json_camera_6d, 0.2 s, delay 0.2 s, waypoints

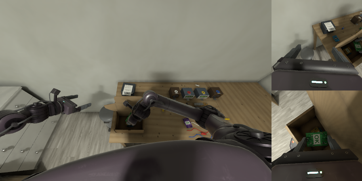R -31 188 635, -30 43 85, 49 -70 52, 74. L -336 64 579, 39 -15 91, 86 41 -30, 110. Base. Head -10 53. Camera 1547, 0 -60 -80
{"right": {"position": [-0.031, 0.188, 0.635], "rotation": [-0.822, -0.570, -0.004, 0.485, -0.703, 0.520], "gripper": 0.074}, "left": {"position": [-0.336, 0.064, 0.579], "rotation": [0.324, -0.901, -0.289, 0.864, 0.406, -0.298], "gripper": 0.110}, "base": [0.000, 0.000, 0.000], "head": [-0.179, 0.929]}

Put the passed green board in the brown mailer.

{"right": {"position": [-0.039, 0.188, 0.635], "rotation": [-0.819, -0.573, -0.005, 0.487, -0.701, 0.521], "gripper": 0.067}, "left": {"position": [-0.336, 0.064, 0.579], "rotation": [0.325, -0.901, -0.289, 0.863, 0.407, -0.298], "gripper": 0.110}, "base": [0.000, 0.000, 0.000], "head": [-0.179, 0.929]}
